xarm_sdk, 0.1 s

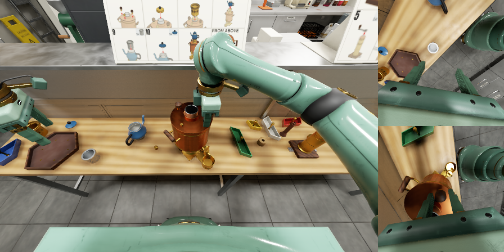R 441 -59 271, 0 -2 -100, -100 -1 0, 36. L 378 449 283, -1 0 -100, -86 -50 1, 75. Base. Head 0 52. Camera 147 0 603, 62 0 -78, 0 -100 0
right.set_servo_cartesian([440.7, -59.4, 270.8, -179.7, -0.9, -89.3])
right.set_gripper_position(276)
left.set_servo_cartesian([378.4, 449.3, 283.1, 179.5, 0.2, -59.9])
left.set_gripper_position(581)
base.move(0.0, 0.0, 0.0)
head.move(-0.1, 51.6)

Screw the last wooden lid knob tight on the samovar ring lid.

right.set_servo_cartesian([440.2, -59.2, 271.4, -179.8, -0.9, -89.7])
right.set_gripper_position(0)
left.set_servo_cartesian([378.3, 449.1, 283.3, 179.4, 0.3, -59.9])
base.move(0.0, -0.1, 0.0)
